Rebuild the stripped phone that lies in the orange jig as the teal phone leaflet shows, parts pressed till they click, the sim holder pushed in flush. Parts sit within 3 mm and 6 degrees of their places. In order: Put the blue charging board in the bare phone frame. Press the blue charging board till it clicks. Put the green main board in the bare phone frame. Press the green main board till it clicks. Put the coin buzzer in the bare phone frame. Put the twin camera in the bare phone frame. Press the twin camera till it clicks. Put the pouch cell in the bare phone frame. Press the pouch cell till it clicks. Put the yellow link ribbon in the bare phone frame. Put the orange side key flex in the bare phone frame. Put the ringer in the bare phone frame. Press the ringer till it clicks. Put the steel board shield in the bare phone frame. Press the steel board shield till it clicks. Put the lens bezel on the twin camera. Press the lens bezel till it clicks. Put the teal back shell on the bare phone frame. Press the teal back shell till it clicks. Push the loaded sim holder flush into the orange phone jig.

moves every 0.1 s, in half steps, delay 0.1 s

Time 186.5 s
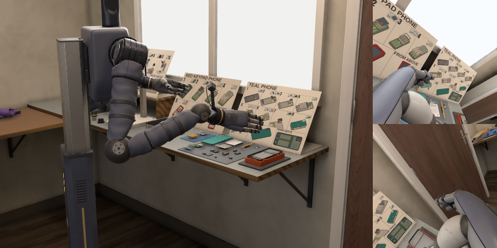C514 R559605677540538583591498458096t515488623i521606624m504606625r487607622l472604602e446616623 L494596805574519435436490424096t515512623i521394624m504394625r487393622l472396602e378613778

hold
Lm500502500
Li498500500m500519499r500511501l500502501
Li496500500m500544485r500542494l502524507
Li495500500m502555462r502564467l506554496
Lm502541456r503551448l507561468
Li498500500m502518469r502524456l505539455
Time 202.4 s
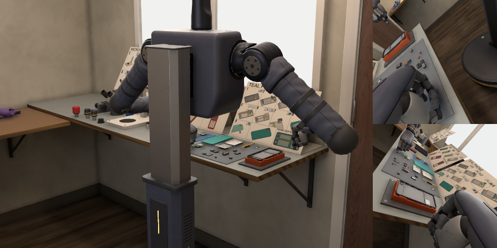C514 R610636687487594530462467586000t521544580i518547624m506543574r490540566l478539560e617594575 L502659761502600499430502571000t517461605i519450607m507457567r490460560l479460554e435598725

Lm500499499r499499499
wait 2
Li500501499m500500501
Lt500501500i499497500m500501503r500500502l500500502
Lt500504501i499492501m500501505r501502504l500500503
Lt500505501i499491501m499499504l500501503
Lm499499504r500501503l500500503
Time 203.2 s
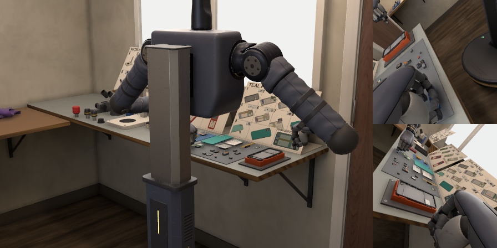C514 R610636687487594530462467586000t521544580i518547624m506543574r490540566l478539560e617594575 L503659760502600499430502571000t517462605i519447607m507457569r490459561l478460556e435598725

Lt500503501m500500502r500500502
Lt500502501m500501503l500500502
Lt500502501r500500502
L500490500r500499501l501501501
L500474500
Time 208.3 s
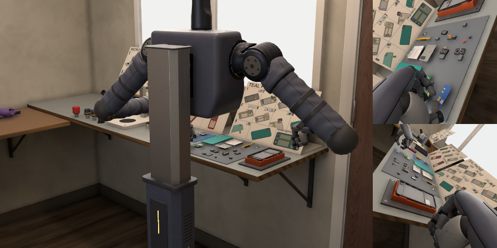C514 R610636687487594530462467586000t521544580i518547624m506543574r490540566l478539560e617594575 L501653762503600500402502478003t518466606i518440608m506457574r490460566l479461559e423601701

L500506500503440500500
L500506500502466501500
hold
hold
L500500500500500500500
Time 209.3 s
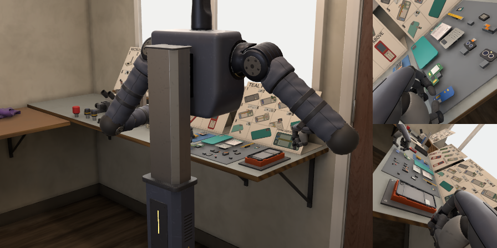C514 R610636687487594530462467586000t521544580i518547624m506543574r490540566l478539560e617594575 L501657762502600502422502437003t518466606i518440608m506457574r490460566l479461559e432610685

L500508500
hold
hold
hold
Lt500496500i500505500
hold
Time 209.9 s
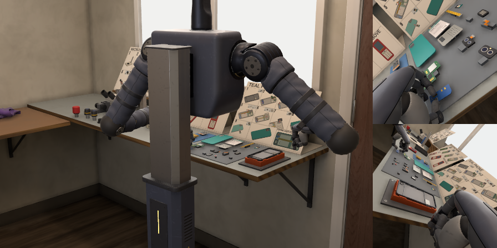C514 R610636687487594530462467586000t521544580i518547624m506543574r490540566l478539560e617594575 L501659762502600502422502437003t518466606i518440608m506457574r490460566l479461559e432610685

Li501505500
Lt500498500i501505500
Lt500503499i500501499
Lt500500498i500503498m500500499r500500499l500500499
Lt500499498m500500497r500500497l500500497
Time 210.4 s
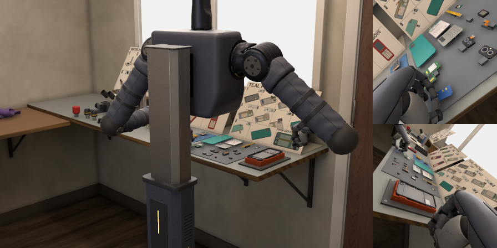C514 R610636687487594530462467586000t521544580i518547624m506543574r490540566l478539560e617594575 L502659762502600502422503437000t518463607i519445609m506457574r490460566l479461559e432610685

Lt500497499i500503499
L500502500m500500497r500500497
Lm500500497r500500497l501499498
Lm500500497l501499498
Lm500500497r499499498l500499498
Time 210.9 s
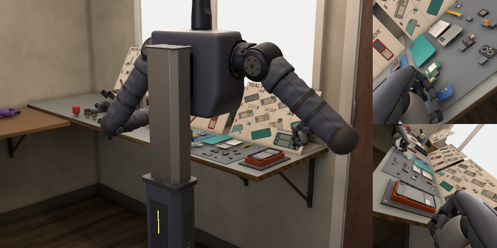C514 R610636687487594530462467586000t521544580i518547624m506543574r490540566l478539560e617594575 L501659762502600502422503437000t517464606i519446608m506456570r491460562l479461556e432610685

Lr499499498l500499498
hold
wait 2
L505492496
L515482486
L546476464
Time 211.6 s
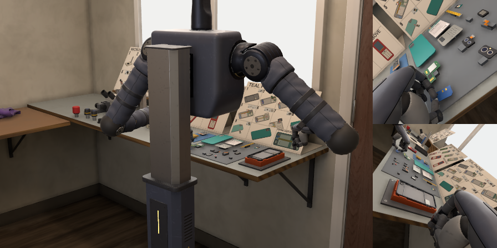C514 R610636687487594530462467586000t521544580i518547624m506543574r490540566l478539560e617594575 L502659761502600502422502437000t517464606i519446608m506456567r490459559l479459553e432610685

L575474441498498499500
L595476428500496500500
L602478421500496500500
L604482418500496500500e564526470
L604486418500496500500e544518497
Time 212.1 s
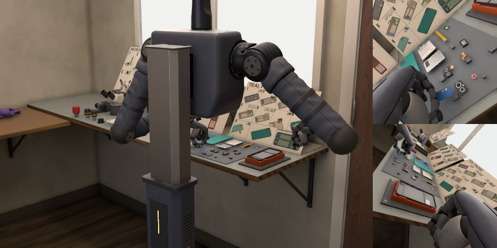C514 R610636687487594530462467586000t521544580i518547624m506543574r490540566l478539560e617594575 L521653746502600501424502435000t517464606i519446608m506456567r490459559l478459553e444617677

L603490419500496500500e535514523
L603490419e538514540
L603492419498496499500e549516548
L604496418498496499500e563516553
L604500418498496499500e574514554
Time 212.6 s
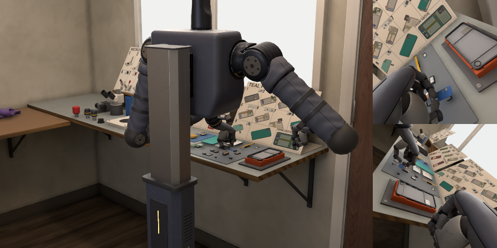C514 R610636687487594530462467586000t521544580i518547624m506543574r490540566l478539560e617594575 L550650724502600502426502433000t517464606i519446608m506456567r490459559l478459553e457621683

L598504423e581508552
L572510441500498500500e567504541
L544512463e543500529
L520508483e519500514
L506502495e505498504
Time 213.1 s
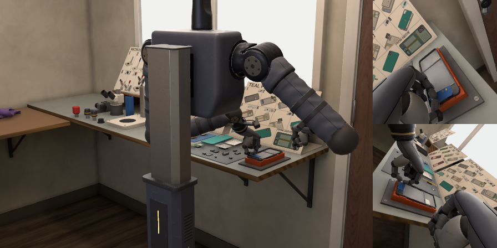C514 R610636687487594530462467586000t521544580i518547624m506543574r490540566l478539560e617594575 L572651707501600502428502431000t517464606i519446608m506456567r490459559l478459553e474623694

hold
hold
L500502500500494497500
L498502499501488496500
L498504499501488496500
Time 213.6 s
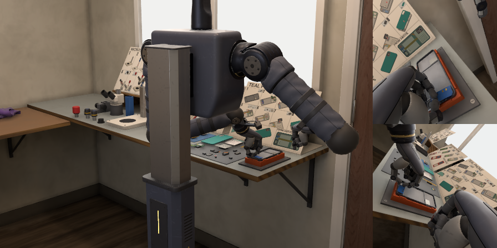C514 R610636687487594530462467586000t521544580i518547624m506543574r490540566l478539560e617594575 L573652706502600502429503429000t517464606i519446608m506456567r490459559l478459553e475623694

L498504499502490497500
L500504500
L500506500501498498500
hold
hold
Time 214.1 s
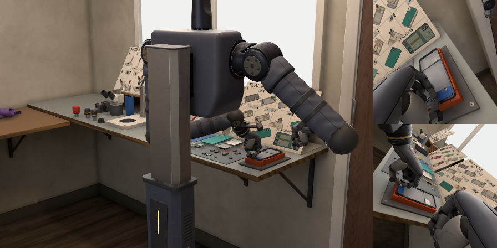C514 R610636687487594530462467586000t521544580i518547624m506543574r490540566l478539560e617594575 L573653706505600503435506425000t517464606i519446608m506456567r490459559l478459553e475624691

L498500499
hold
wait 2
Lt500498499i500502499
Lt500501500i500501500
Lt500502500i500498500
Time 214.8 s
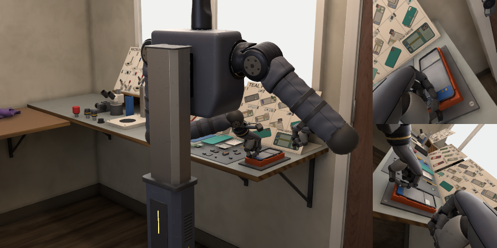C514 R610636687487594530462467586000t521544580i518547624m506543574r490540566l478539560e617594575 L572653706505600503435506424000t517464606i519446608m506456567r490459559l478459553e474624691

Lt500503500i500497500
Lt500504500i499494500
Lt500501500i499494500m500500502r500500502l500501502
Lm500501504l500501504
Ll500500503
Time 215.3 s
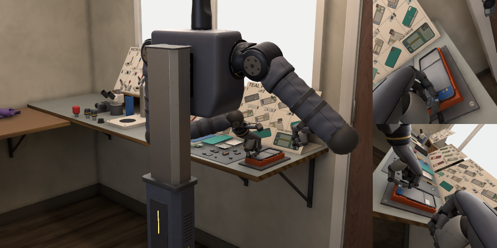C514 R610636687487594530462467586000t521544580i518547624m506543574r490540566l478539560e617594575 L572653706505600503435506424004t517467606i518441608m506457567r490459560l478459554e474624691

L500498500m500501503r500500502l500500502
L500494500m500500502r500500502l500500502
L500488500m500500502r500500502e504500508
L500482500m500499502r500500502e507500518
L500482500r500500502e505498516
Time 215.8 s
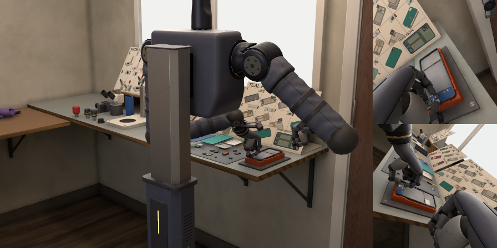C514 R610636687487594530462467586000t521544580i518547624m506543574r490540566l478539560e617594575 L572652706505600503435506424004t517467606i518439608m506458572r490459563l478460558e475624692

Lr500500502l501501501
Lm500499501
Lr500501501
hold
R485500507 L489496512t500505501i499496500
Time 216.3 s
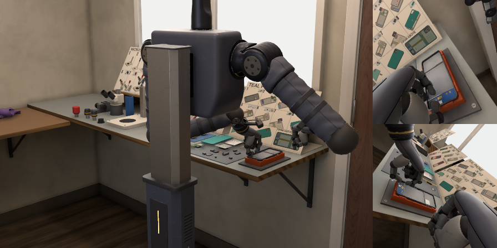C514 R610636687487594530462467586000t521544580i518547624m506543574r490540566l478539560e617594575 L572650706505600503435506424004t517467606i518439608m507456574r490460566l479461559e475623694

R461502519 L471492536499500502500
R432508535 L450490562t500504500
R409516547 L432490584
R398526552 L421494596e417472563
R398534552 L418500599499502502500
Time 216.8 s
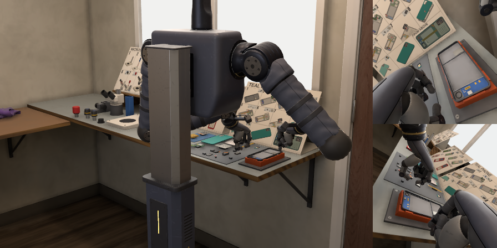C514 R594639695487594530462467586000t521544580i518547624m506543574r490540566l478539560e613600581 L561648721505600503435505424011t517471606i517435608m507456574r490460566l479461559e466621700

R411540544 L418504599
R435542532 L421506598
R460532518 L421506598500500503500
R484516505 L419508597500502503500
R497502500 L419512597e428428544
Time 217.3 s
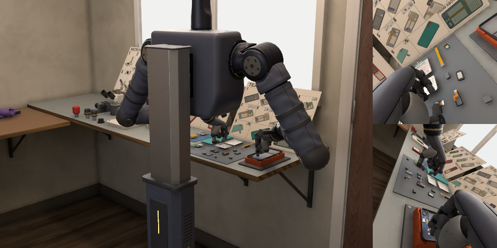C514 R576648704487595530462467586000t521544580i518547624m506543574r490540566l478539560e602612591 L538649747503600502434503425011t517471606i517435608m507456574r490460566l479461559e443609715

L422518597e438426541
L429522587499500502500e453438530
L444522570e470456520
L463516545
L483508520
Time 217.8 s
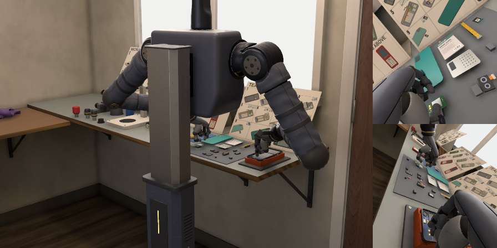C514 R576648704487594530462467586000t521544580i518547624m506543574r490540566l478539560e601612591 L520654769502600501433502426011t517471606i517435608m507456574r490460566l479461559e428592725

hold
hold
hold
hold
R500510500 L501514498
R501520498 L501524498
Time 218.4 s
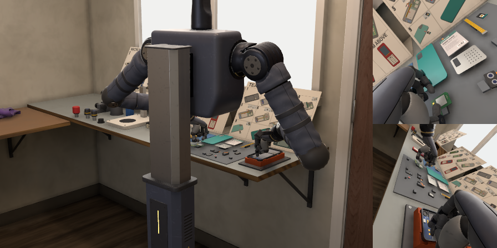C514 R576648704487594530462467586000t521544580i518547624m506543574r490540566l478539560e601612591 L519655771502600501433502426011t517471606i517435608m507456574r490460566l479461559e427591725

R500522500 L500524500
R500518500 L500514500
R500520497
Ri499502501
Ri499503501 L500502503
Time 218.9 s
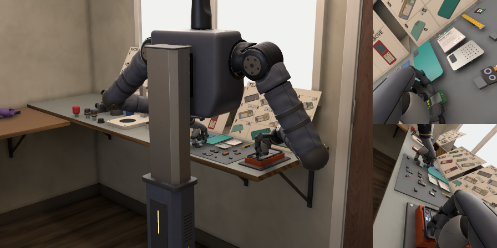C514 R577651704486594531462466586000t521544580i518546624m506543574r490540566l478539560e601612591 L519659770502600502433502426011t517471606i517435608m507456574r490460566l479461559e428593724

hold
hold
Ri499503501
hold
R500518500i499504501 L502502504
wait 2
L502500501
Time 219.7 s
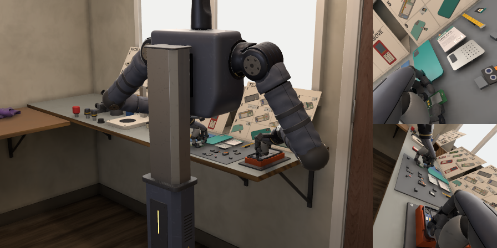C514 R577651704486594531462466586000t521544580i517547624m506543574r490540566l478539560e601612591 L519659771502600502433502426011t517471606i517435608m507456574r490460566l479461559e429593724

Ri499505502
R501502498 Lt500495500i501506499
R505476496i499506502e504500498
R527458483e520486483 Li501505500
R561458453i500498500e543460455 L500498500t500501500i500501500
R585470434i501496499e556438437 Lt500500499i500502499m500500499r500500499l500500499
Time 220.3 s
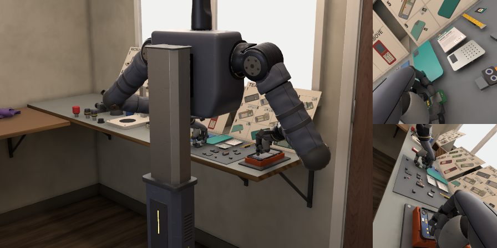C514 R579646702487594530462467586000t521544580i516552626m506543574r490540566l478539560e603611589 L519659771502600501433502426006t517469607i518438608m507456574r490460566l479461559e428593724

R595474428e553430434 Lt500499498i500503498m500500497r500500497l500500497
R595476431e544428436 Lt501497499i501504499l501500497
R594478432e535430441 Lm500500497r500500497
R584478440 Lt500497499m500500497r500500497l501499498
R568482448 Li500503498m500500497l500499498
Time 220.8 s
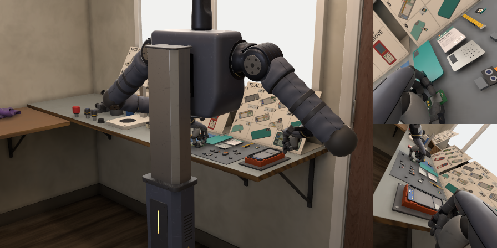C514 R604639684487594530462467586000t521544580i517548625m506543574r490540566l478539560e616593572 L519659771502600501433502426006t518469607i518439608m507456571r490460563l479461557e428593724

R545490466 Lm500500497r500499498
R521496485
hold
Lm500500499r500499499l500500499
hold
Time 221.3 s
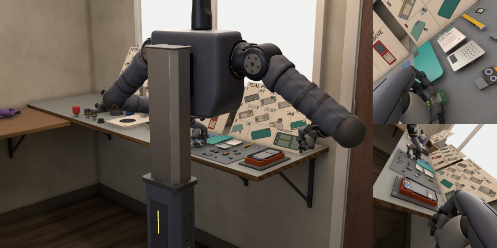C514 R614636676487594530462467586000t521544580i517548625m506543574r490540566l478539560e618586566 L519659771502600501433502426006t518469607i518439608m507456567r490459560l479460555e428593724

hold
hold
L498500499
hold
hold
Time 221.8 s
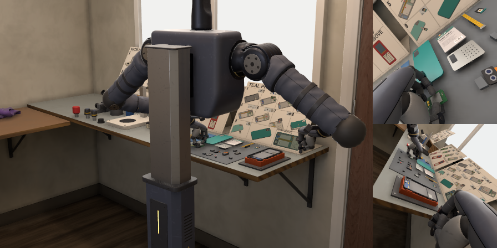C514 R614636677487594530462467586000t521544580i517548625m506543574r490540566l478539560e618586566 L519659771502600501433502426006t518469607i518439608m507456567r490459559l478460554e428593724

hold
L506490495
L518480489
L553476472
L587476452500502500500
L608478440
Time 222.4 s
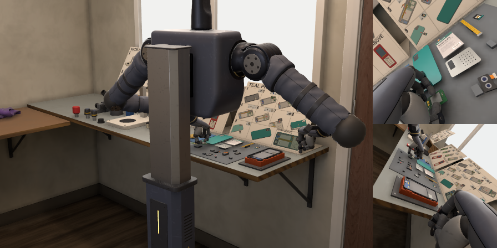C514 R614636677487594530462467586000t521544580i517548625m506543574r490540566l478539560e618586566 L524656768502600501433502426006t518469607i518439608m507456567r490459559l478460554e431596724

L615480438502504501500
L619484435
L619486435500504500500
L617490434e614540486
L616492436500502500500
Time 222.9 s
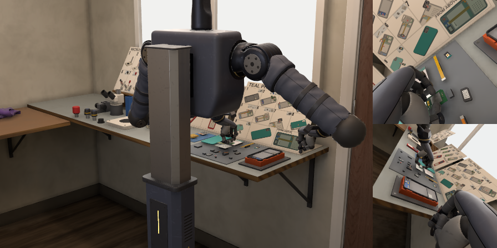C514 R614636677487594530462467586000t521544580i517548625m506543574r490540566l478539560e618586566 L555651751502600502431502428006t518469607i518439608m507456567r490459559l478460554e457612720

L618492437500504500500
R500500500 L619494435
L617500434501504498500e610496488
L609506438e601486494
L582510456e577488489
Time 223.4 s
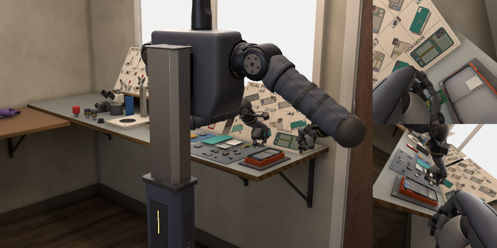C514 R614636676487594530462467586000t521544580i517548625m506543574r490540566l478539560e618586566 L587650734501600502429502430006t518469607i518439608m507456567r490459559l478460554e489617715

L551512470
L523508485498502499500
hold
hold
hold
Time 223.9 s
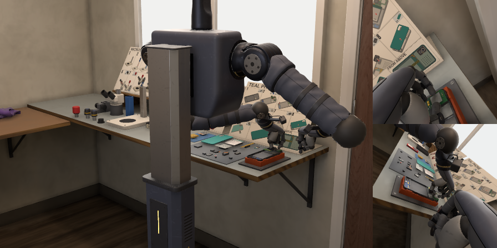C514 R614636677487594530462467586000t521544580i517548625m506543574r490540566l478539560e618586566 L600652727502600502428502431006t518469607i518439608m507456567r490459559l478460554e501615713

hold
hold
L500502500499500502500
L500504500495502504500
L500506500
L499506502499502502500
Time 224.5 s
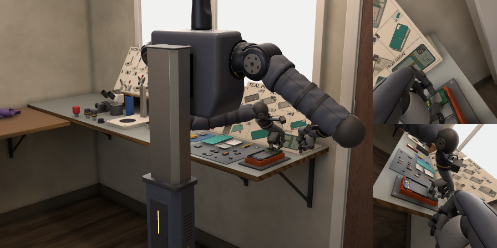C514 R614636677487594530462467586000t521544580i517548625m506543574r490540566l478539560e618586566 L600652727501600500428500431006t518469607i518439608m507456567r490459559l478460554e501615713

hold
hold
hold
Lt499499499i500502499
Lt500499500i500501500
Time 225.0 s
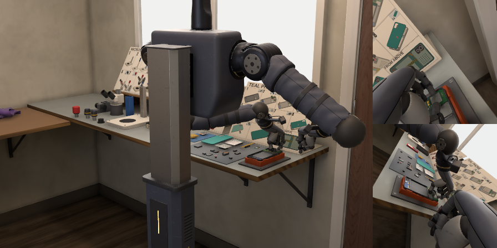C514 R614636677487594530462467586000t521544580i517548625m506543574r490540566l478539560e618586566 L600653727500600499427500432006t518469607i518439608m507456567r490459559l478460554e501615713

Lt500502500i500498500
Lt500503500i499497500
Lt500503500i499496500
Li500497500m500500504r500500502l500500502
hold
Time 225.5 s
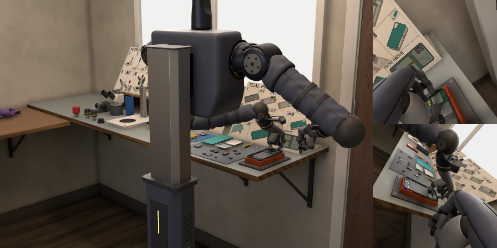C514 R614636677487594530462467586000t521544580i517548625m506543574r490540566l478539560e618586566 L600653727500600499427500432011t517471607i518436608m507456567r490459559l478460554e501615713

Li500499500
L500498500r500500502l500500501
L500494500r500501501
L500488500m500500501r500500502l500500501
L500482500m500500502r500500502l501501502
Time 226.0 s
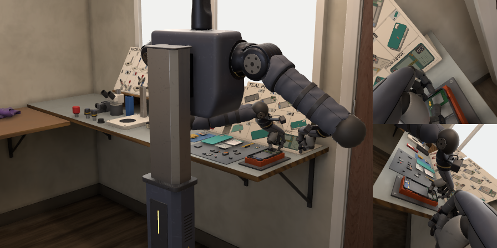C514 R614636677487594530462467586000t521544580i517548625m506543574r490540566l478539560e618586566 L600652727500600499427500432012t517472607i518435608m507456571r490459562l478460556e501615713

L500484500m500500503l501501503
L500492500r500500502
hold
Lr500501501
Lr500501501
R494500515 L484496501500504500500t500497499i500503499
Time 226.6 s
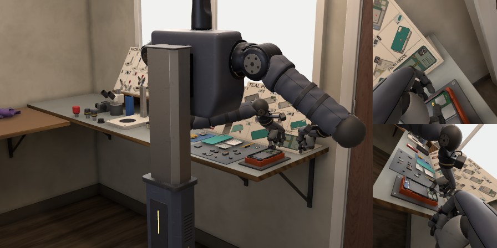C514 R614636677487594530462467586000t521544580i517548625m506543574r490540566l478539560e618586566 L600650727500600499427500432012t517472607i518434608m507456574r490459565l479461559e501614714

R484498543 L460490503500514500500t501488495i502510495m500500499r500500499l500500499
R473500574 L429492510500524500500t500496499i500503499m500500501r499500500l500500501
R464506600 L399494516500534500500t501489495i502510495m500500499r500500498l500500499
R459514614 L382502516500540500500t499504502i499498503m500500501r500500501l500500501
R457518617 L379506516500542497500t500499500i500504500m499500500r500500499l500500499e357468554
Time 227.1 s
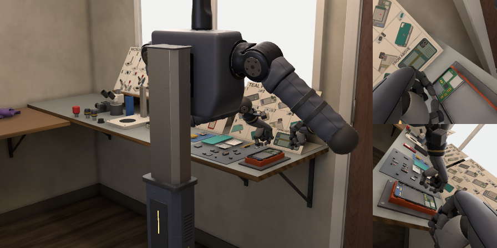C514 R609637691486594530462467586000t521544580i517548625m506543574r490540566l478539560e618595579 L586648728500600500417500445000t518464604i519441605m507456574r490460565l479461559e486615720

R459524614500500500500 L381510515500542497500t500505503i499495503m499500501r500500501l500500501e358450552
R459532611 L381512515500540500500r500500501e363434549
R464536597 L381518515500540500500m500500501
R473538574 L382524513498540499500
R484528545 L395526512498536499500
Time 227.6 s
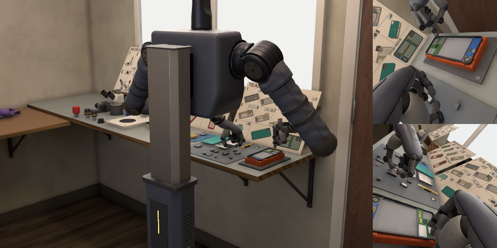C514 R597645723486595529461468586000t521544580i517548625m506543574r490540566l478539560e612607608 L550652732502600501401502483004t518466606i518439607m506456574r490460566l478461560e449601732

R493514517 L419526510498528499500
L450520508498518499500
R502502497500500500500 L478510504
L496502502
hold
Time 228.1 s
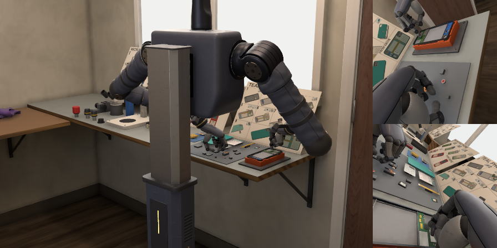C514 R596648727486595529461468586000t521544580i517548625m506543574r490540566l478539560e610609614 L535656734503600500400503502004t518467606i518439607m506456575r490460566l478461560e434585737

hold
L510496493502486501500
R500500500 L521492485502470501500
L535494476502450501500
L542498473503438500500
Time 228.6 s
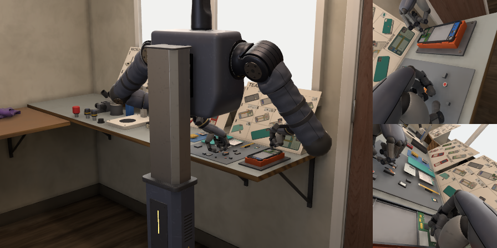C514 R596648727486595529461468586000t521544580i517548625m506543574r490540566l478539560e610609614 L538655733502600501401502487004t518467606i518439607m506456575r490460566l478461560e434589734

L536504477503444500500
L525506486503458500500
L513506492503478500500
hold
L500500500500498500500
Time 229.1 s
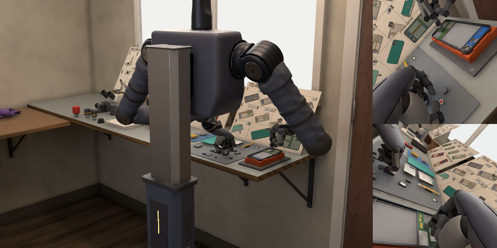C514 R596648727486595529461468586000t521544580i517548625m506543574r490540566l478539560e610609614 L545656728502600503413503451004t518467606i518439607m506456575r490460566l478461560e442607717

L500500500
hold
hold
hold
R500506500 L500514500500502500500
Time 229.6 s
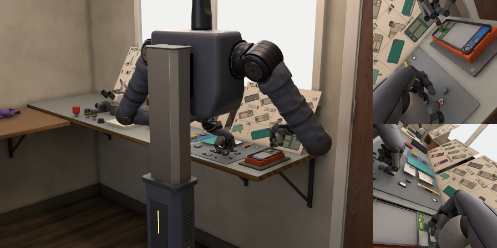C514 R596648727486595529461468586000t521544580i517548625m506543574r490540566l478539560e610609614 L545656728502600503413503451004t518467606i518439607m506456575r490460566l478461560e442607717

R500514500 L501526498498502499500
R498516499501500498500 L501524498
R498514499 L500514500
R500514500 L498508499
R500518500
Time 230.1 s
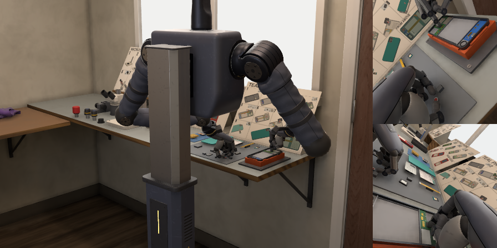C514 R596650727487594530461467586000t521544580i518548625m506543574r490540566l478539560e609609614 L545661728503600502413503452004t518467606i518439607m506456575r490460566l478461560e442608716

R501518498
R500518497i499501500
hold
hold
Ri499502501
R501516498
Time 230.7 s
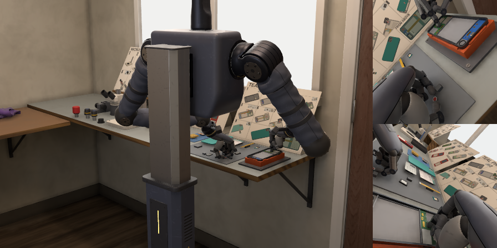C514 R595651727487594531461466586000t521544580i517547624m506543574r490540566l478539560e609609614 L545661728503600502413503452004t518467606i518439607m506456575r490460566l478461560e442608716

Ri499503501 L502500504
Ri499502501
hold
hold
R505488486i499501500 Lt499495500i500504500
R512460467
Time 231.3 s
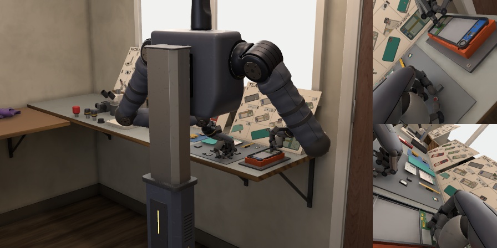C514 R595650727487594531461466586000t521544580i517547624m506543574r490540566l478539560e609609614 L545661728503600502413503452004t518467606i518439607m506456575r490460566l478461560e442608716

R528448431 L502500501t500496500i501504500
R540460391i500499500 Li500504500
R545468370 L500500497t500503500i500501500
R546470373499500502500 Lt500501498i500502498m500500497r500500498l501500498
R540474391 Lr500500497
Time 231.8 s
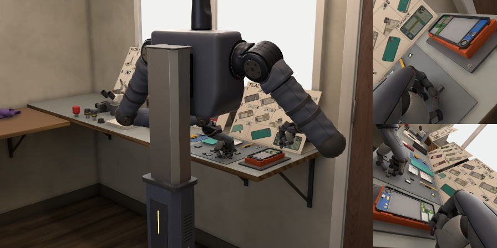C514 R603641706487595530461467586000t521544580i517548625m506543574r490540566l478539560e616603593 L545661728503600502413503452000t517463607i518443608m506456574r490460566l478461560e442608716

R531478416 Lt500497499i500503499m500500497r500500497l501500497
R517488453 Lm500500497r500500497
R505496484 Lm500500497r500500497l500500497
R501500498500500500500 Lm500500497
Lm500500497r500499498l500499498
